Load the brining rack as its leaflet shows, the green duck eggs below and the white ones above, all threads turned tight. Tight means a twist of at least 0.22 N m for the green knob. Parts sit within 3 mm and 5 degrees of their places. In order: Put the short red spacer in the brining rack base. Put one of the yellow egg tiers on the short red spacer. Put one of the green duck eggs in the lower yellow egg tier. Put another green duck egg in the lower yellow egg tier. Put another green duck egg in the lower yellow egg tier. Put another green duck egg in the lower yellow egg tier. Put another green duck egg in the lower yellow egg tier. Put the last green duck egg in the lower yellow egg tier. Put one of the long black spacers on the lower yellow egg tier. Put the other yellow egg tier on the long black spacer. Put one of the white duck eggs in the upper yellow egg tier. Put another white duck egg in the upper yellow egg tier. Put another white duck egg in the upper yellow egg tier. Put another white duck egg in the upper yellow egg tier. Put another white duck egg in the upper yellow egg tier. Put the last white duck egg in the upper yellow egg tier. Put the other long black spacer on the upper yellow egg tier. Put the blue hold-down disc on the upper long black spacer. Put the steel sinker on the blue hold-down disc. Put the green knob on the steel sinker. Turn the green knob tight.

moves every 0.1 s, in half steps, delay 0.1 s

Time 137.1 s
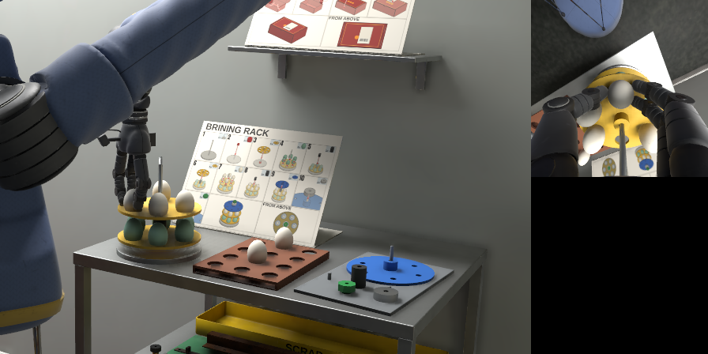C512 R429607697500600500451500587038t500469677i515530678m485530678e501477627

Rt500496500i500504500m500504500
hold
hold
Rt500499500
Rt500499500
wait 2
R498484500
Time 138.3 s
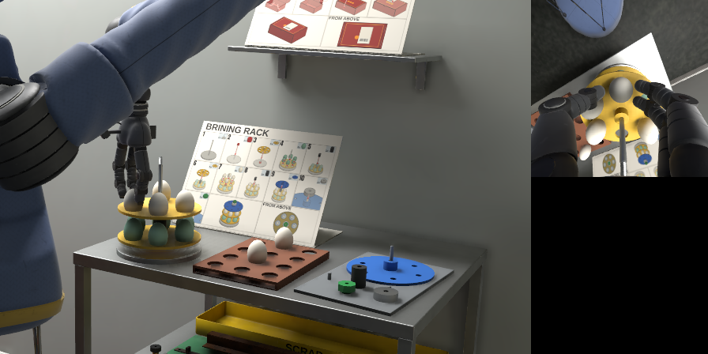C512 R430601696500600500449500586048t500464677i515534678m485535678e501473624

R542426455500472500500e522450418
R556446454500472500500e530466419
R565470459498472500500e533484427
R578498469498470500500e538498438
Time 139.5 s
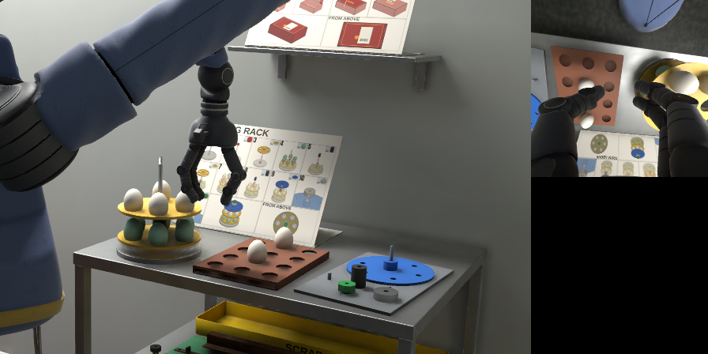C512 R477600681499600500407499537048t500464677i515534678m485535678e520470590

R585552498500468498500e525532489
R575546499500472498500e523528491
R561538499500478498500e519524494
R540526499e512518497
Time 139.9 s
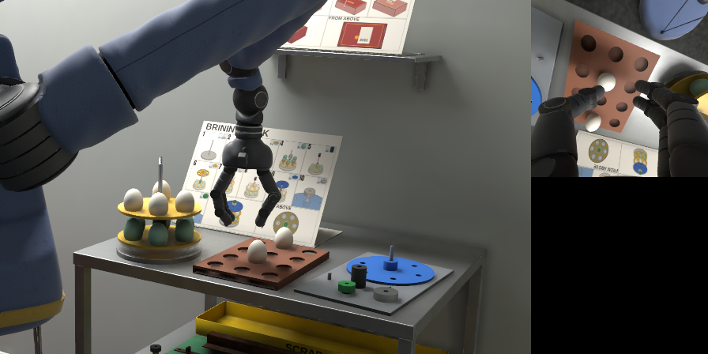C512 R495611680498600499401499515049t500464677i515534678m485535678e525476587

R524514501
R510506501502500498500
hold
R496498500500500498500
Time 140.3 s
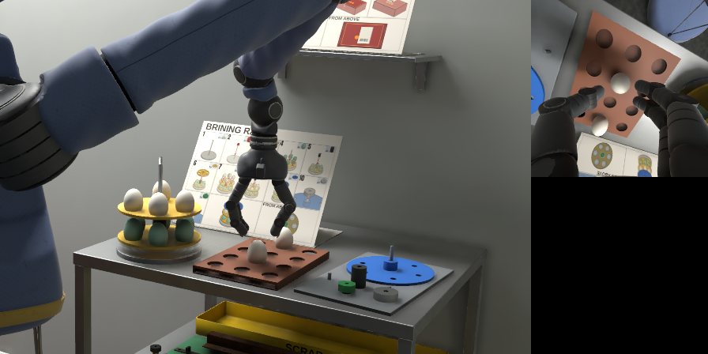C512 R502616681499600500401499510049t500464677i515534678m485535678e527479586

hold
R496500500
R498512500
R498528500
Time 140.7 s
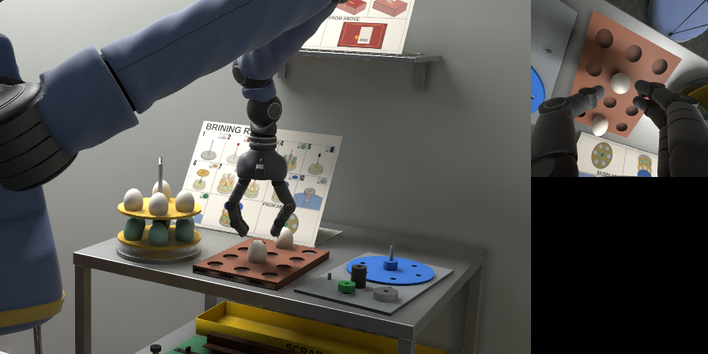C512 R502616680500600500401500510049t500464677i515534678m485535678e527479586

R498548502
R496556502t500504500i500496500m500495500e512536522
R496546500t500505500i500495500
R496526500t500505500m500495500
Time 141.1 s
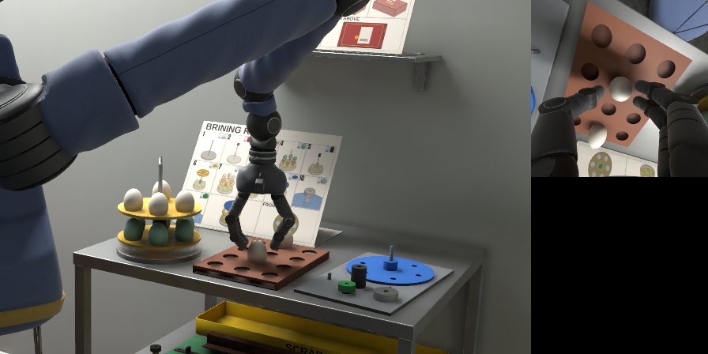C512 R502625680500600500401500510047t500464677i515534678m485534678e529484589

R496510500t500505500i500495500m500495500
R498502500t500505500i500495500m500499500
Rt500499500
Rt500503499i500499499m500497499
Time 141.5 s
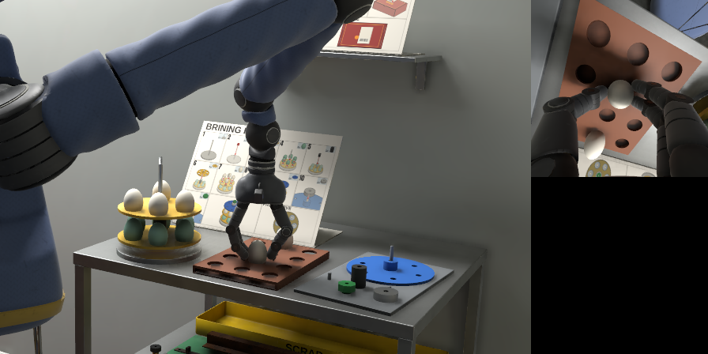C512 R502629680500600500401500510038t500469677i515529678m485531679e530486590

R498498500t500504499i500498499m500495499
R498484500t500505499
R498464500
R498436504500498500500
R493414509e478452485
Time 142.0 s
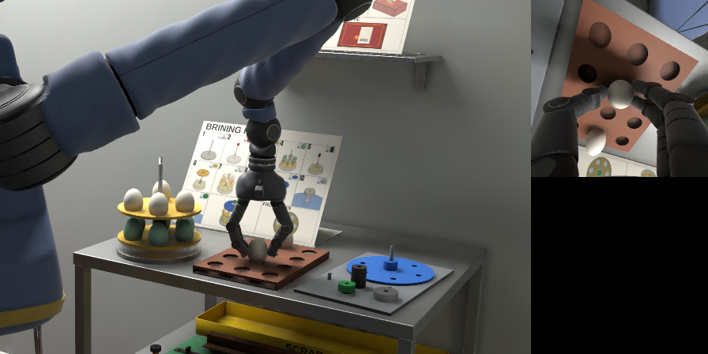C512 R502626680500600500401500510038t500469677i515529678m485530678e530485589

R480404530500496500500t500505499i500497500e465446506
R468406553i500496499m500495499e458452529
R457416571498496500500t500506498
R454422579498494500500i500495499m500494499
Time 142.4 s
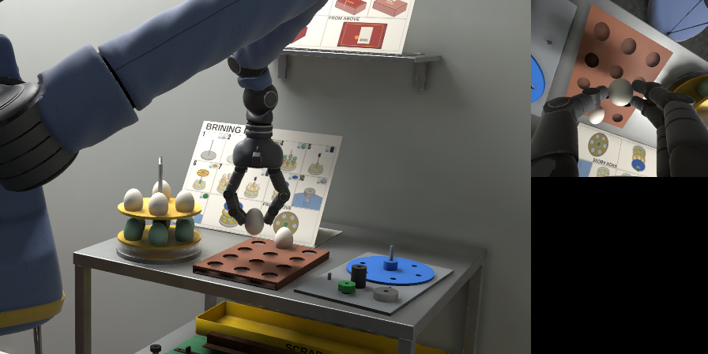C512 R498608686500600500400500508037t500470677i515529678m485529678e523474589

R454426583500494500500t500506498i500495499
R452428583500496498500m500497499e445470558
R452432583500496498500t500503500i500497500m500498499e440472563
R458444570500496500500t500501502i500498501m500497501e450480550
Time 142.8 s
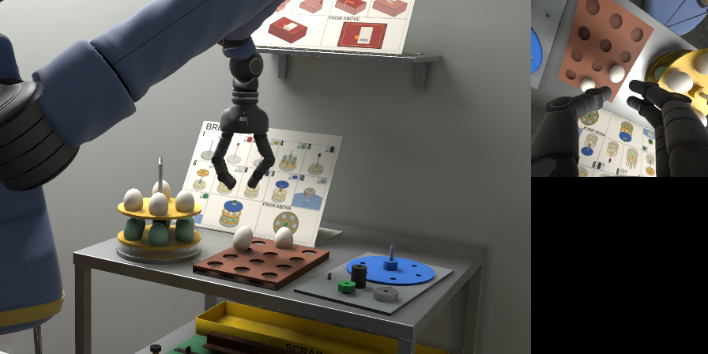C512 R489592703500600499400500504026t500476675i515524677m485524677e512467602

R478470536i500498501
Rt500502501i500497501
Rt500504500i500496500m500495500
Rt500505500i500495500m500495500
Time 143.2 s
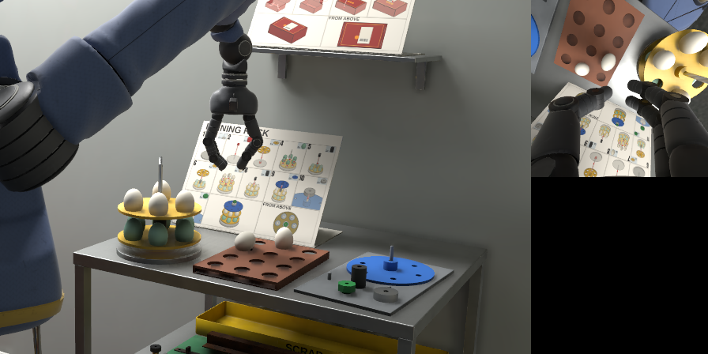C512 R484585712500600499400500503022t500477676i515522678m485521678e505464608

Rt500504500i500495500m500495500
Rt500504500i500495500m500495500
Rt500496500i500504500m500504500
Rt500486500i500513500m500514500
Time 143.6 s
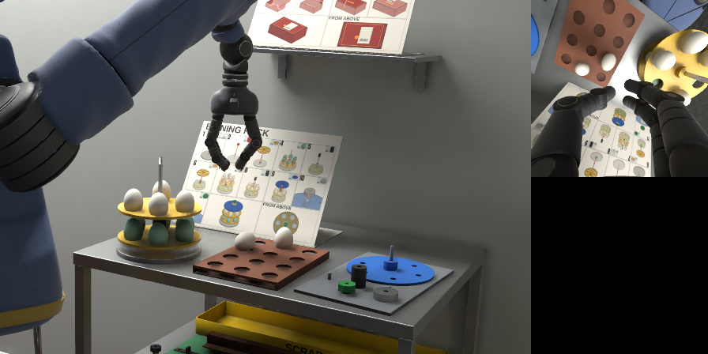C512 R484585712500600499400500503011t500482676i515516678m485516678e505464608

R498496500t500482500i500518500m500519500
hold
Rm500508500
hold
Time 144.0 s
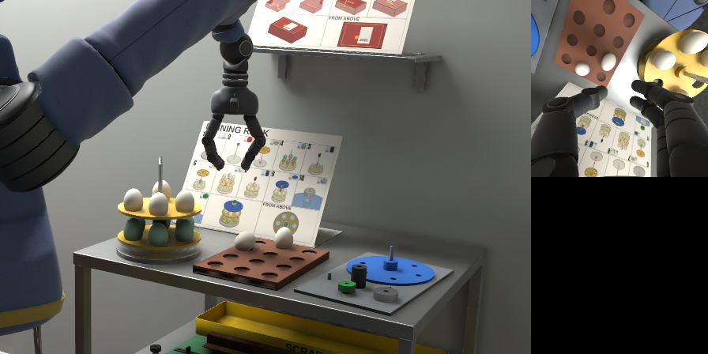C512 R484585712500600499400500503042t500467676i515531678m485531678e505464608

hold
hold
R501508490496504504500t500497500i500503500m500503500
R507520479491510509500
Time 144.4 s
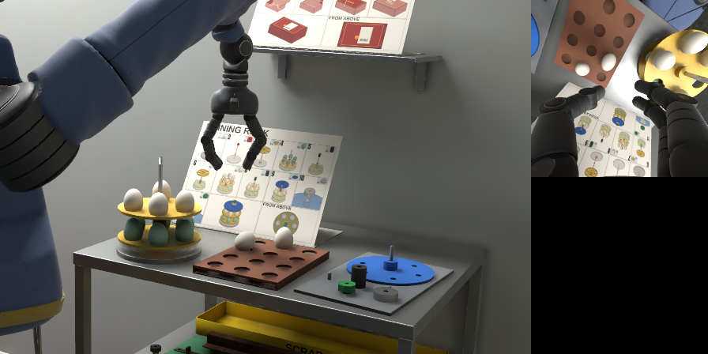C512 R484585712500600499400500503047t500465676i515534678m485534678e505464608

R517540472484518514500t500497500i500503500
R525554473480524518500
R530564483476526517500
R533568496474524517500
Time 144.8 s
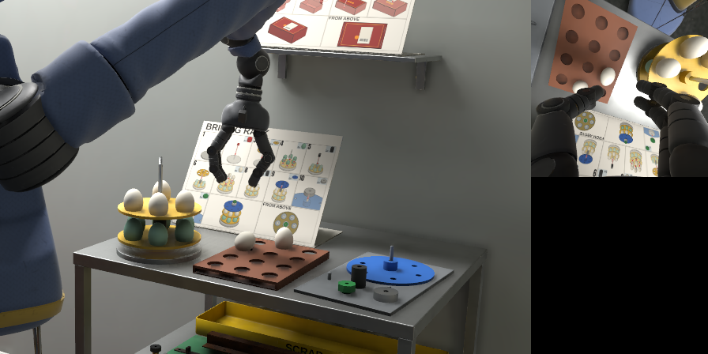C512 R489594706488599488402490518053t500462676i515537678m485537678e510471609

R534568506474524517500e496566570
R535566514474524515500
R534564520472524513500
R532560522475520511500
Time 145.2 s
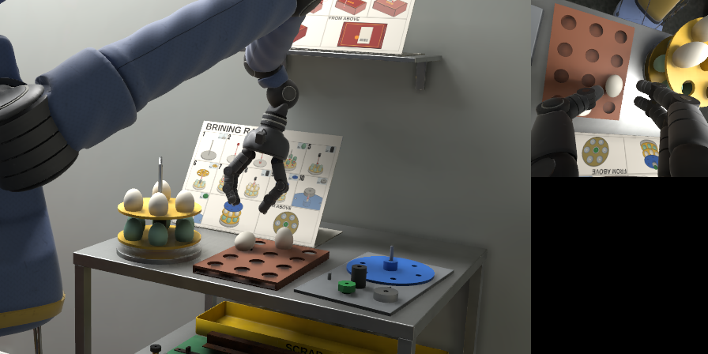C512 R496608707472592473409483537053t500461676i515537678m485537678e511485622

R522546521481514508500
R512526514490508503500e463528556
R505510505
hold
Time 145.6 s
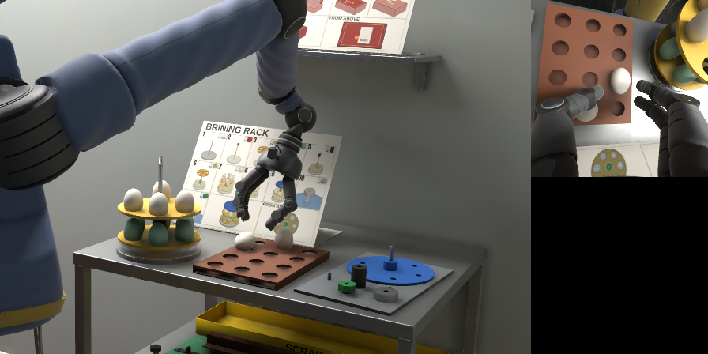C512 R501617711464587465414483548053t500461676i515537678m485537678e504496637

hold
hold
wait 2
R496498502
hold
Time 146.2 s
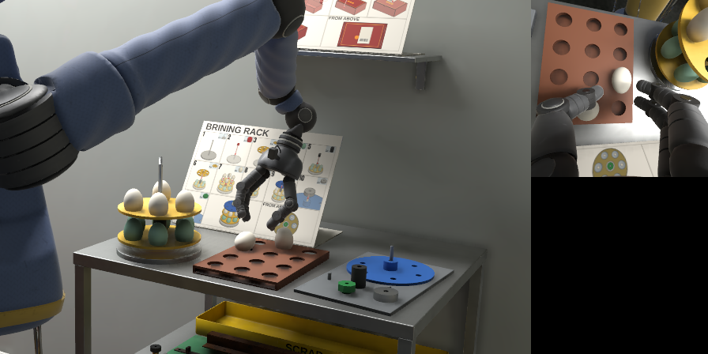C512 R501617711465587465414484548053t500461676i515537678m485537678e503495638

hold
R496498500
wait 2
R493504495
R489512491502500498500
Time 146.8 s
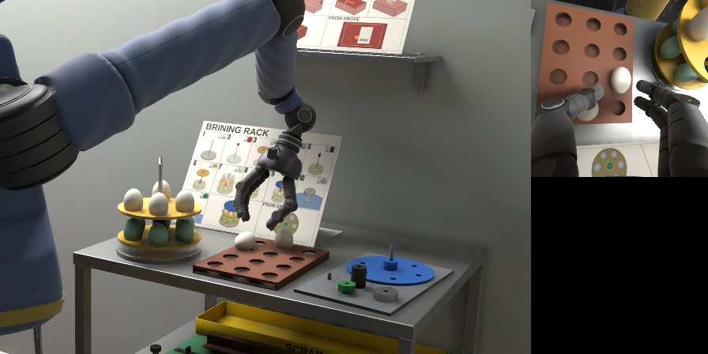C512 R501617711465587465414484548053t500461676i515537678m485537678e503495638

R484526486504500496500
R480536482504502496500
R478538483504502498500
R482532486
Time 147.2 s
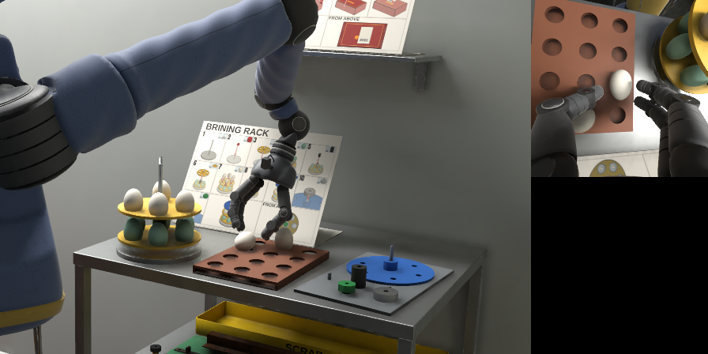C512 R497624708466588468413484548053t500461676i515537678m485537678e509498633

R487522492
R493514495
hold
hold
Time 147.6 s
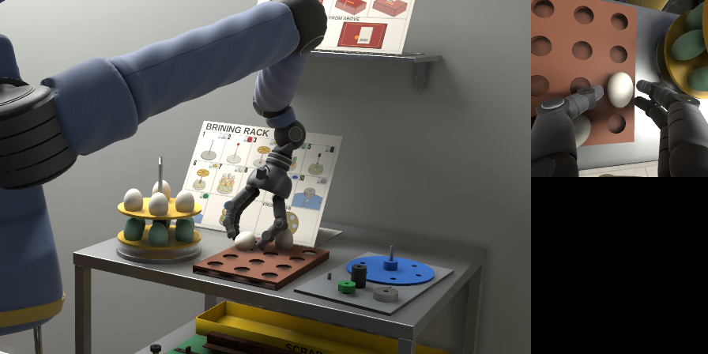C512 R495629706466589469414484548053t500462676i515537678m485537678e514502631

R496498500t500503500i500496500m500495500
Rt500504500i500495500
Rt500504500i500495500m500495500
Rt500504500i500495500m500495500
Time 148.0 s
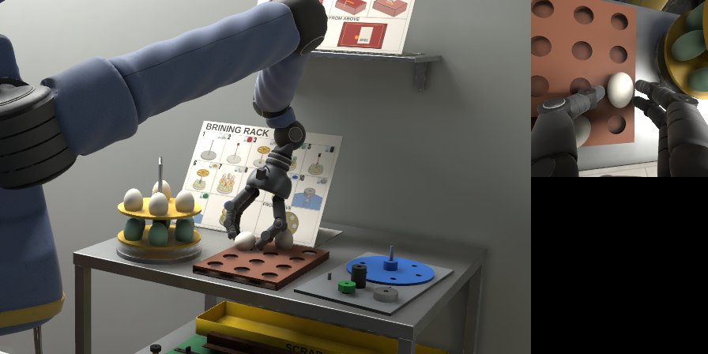C512 R495629706466589469414484548047t500464676i515534678m485533678e514502630

Rt500504500i500495500m500495500
Rt500504500i500495500m500495500
Rt500501500i500500499m500495500
Rt500499500i500501500m500494500
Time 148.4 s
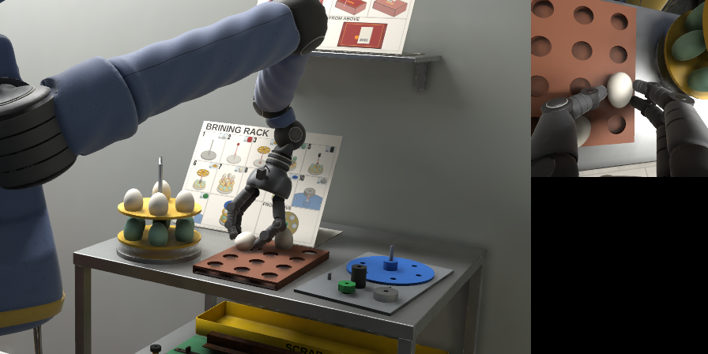C512 R495628706466589469414484548039t500468676i515530678m485528678e514502630

Rt500502499i500498499m500498499
Rt500506499i500495500m500497499
Rt500505499i500496500m500499499
Rt500504500i500498500
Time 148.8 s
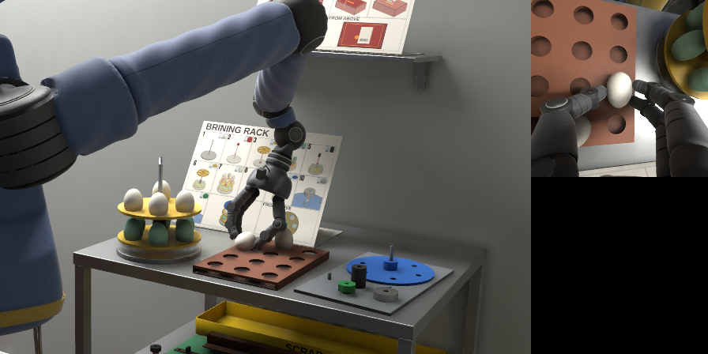C512 R495628706466589469414484548038t500468676i515530678m485527678e514502630

Ri500497499
Rt500504499m500497499
Ri500496499
hold
R498486500
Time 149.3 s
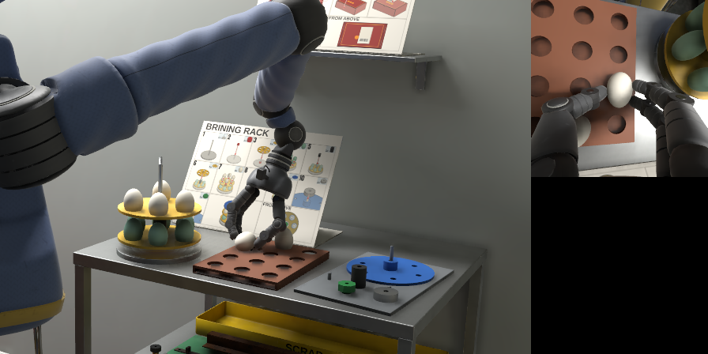C512 R495628706466589469414484548038t500468677i515530678m485527678e514502630

R498472500500498500500
R496462502502490504500t500505499
R493462505505482509500
R492466513509476513500i500495499m500497499
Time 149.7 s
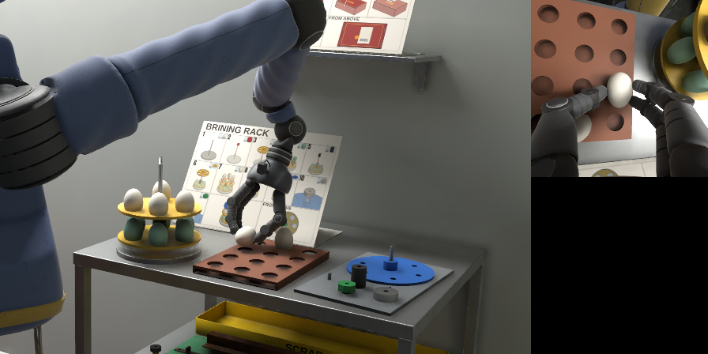C512 R495624706466588468412483545038t500468676i515530678m485527678e512499630

R490474517508470517500t500506499m500496499
R487478521510468519500e455482537
R485480522510468519500e455486537
R486480520512468520500e460490534
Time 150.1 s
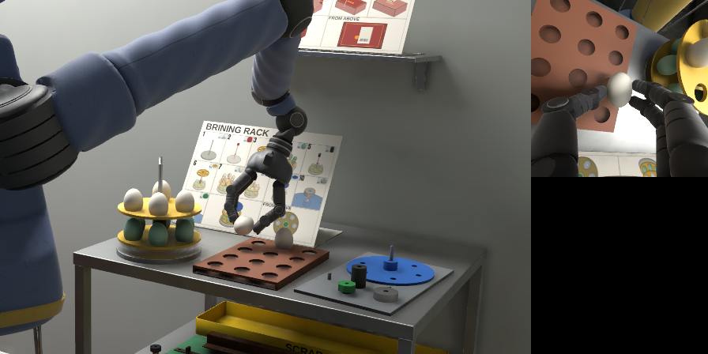C512 R494619710462586466408469525038t500468677i515529678m485527678e506494635

R485482522512468520500e460494534
R485480524514468518500
R485484524514468518500
R485484522514470520500
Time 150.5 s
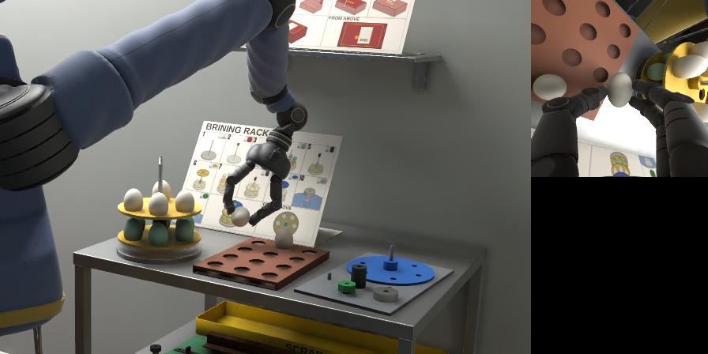C512 R491615714458584465411455500038t500468677i515529678m485527678e498491640

R485484524514470520500
R485484524514470520500
R485484524514470520500
R483486522514470520500
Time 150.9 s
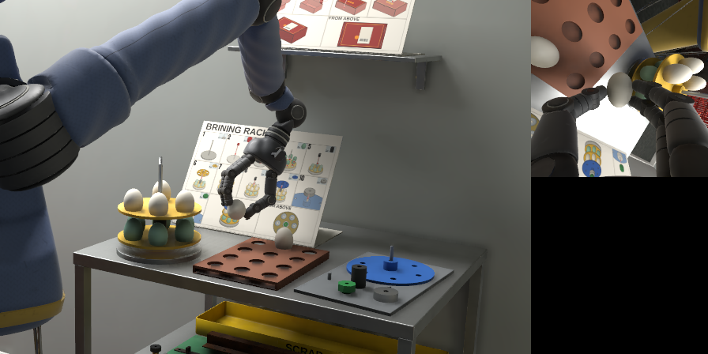C512 R488612719454581463421444476038t500468677i515529678m485527678e491490645

R485486522516470520500
R483486524516472520500
R483486524516472520500
R481486522516472520500
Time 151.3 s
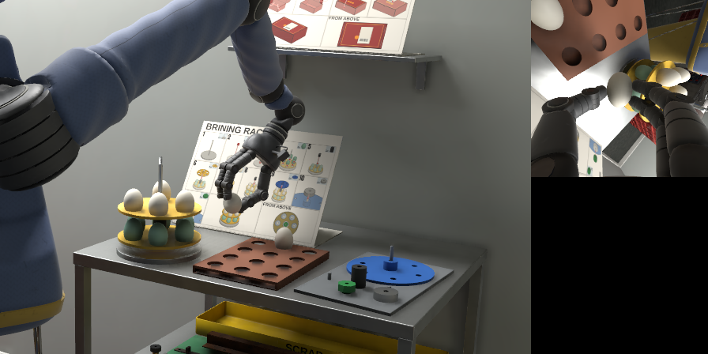C512 R485609725451578461438437454038t500468677i515529678m485527678e486490649

R480484520518472522500
R480482518518472522500
R478484514518474522500
R477484511518474522500
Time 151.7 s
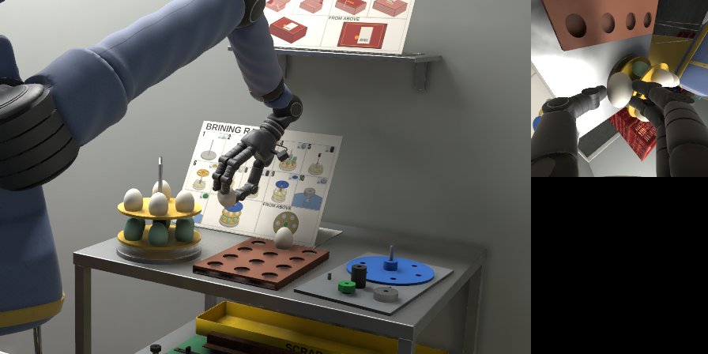C512 R481606729447574459460436435038t500468677i515529678m485527678e484491651

R475482507520474522500
R473480505520474522500
R474482501520474522500
R472484495518474522500
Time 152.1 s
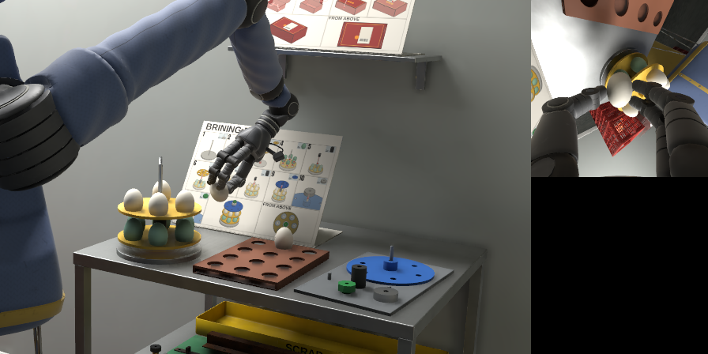C512 R476603731443571458484441421038t500468677i515529678m485527678e486491650

R473486491518476522500
R473484489520476522500
R473486487521476523500
R474486483521476523500
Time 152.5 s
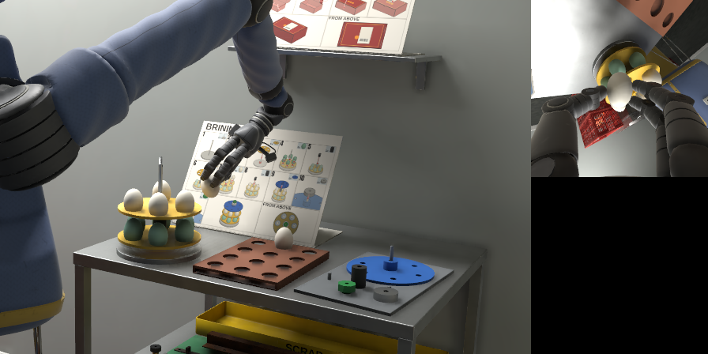C512 R471600730440567457509452413038t500468677i515529678m485527678e488491648

R476488481519476524500
R478488481519476524500
R478490481519478524500
R478490479521478523500
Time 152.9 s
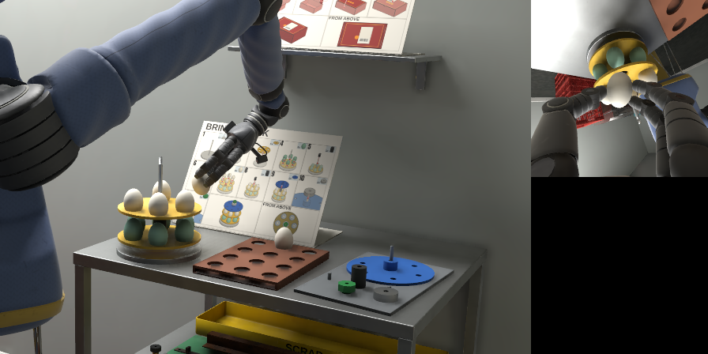C512 R466598726437564455532469411038t500468677i515529678m485527678e493490644

R479490477521478523500
R479490477521478525500
R480492478521480523500
R480494478514486516500
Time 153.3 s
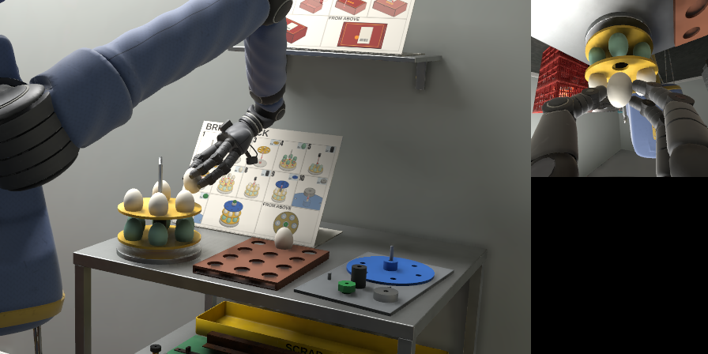C512 R462596721434560454550490414038t500468677i515529678m485527678e498490639

R482492482507494509500
R489494489
hold
hold
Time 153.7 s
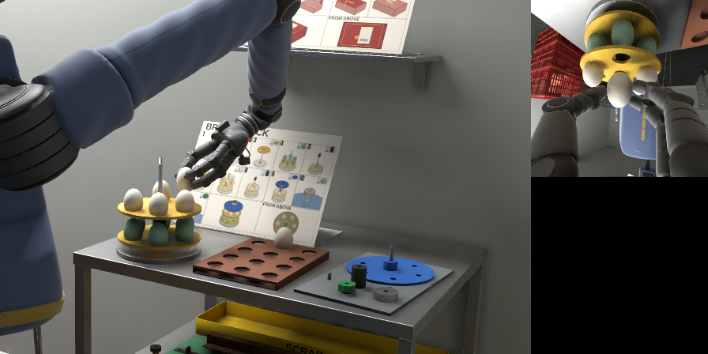C512 R459595718432558454556501417038t500468677i515529678m485527678e501489636

hold
R498518502500500504500
R498536502499498506500
R498544502497500506500
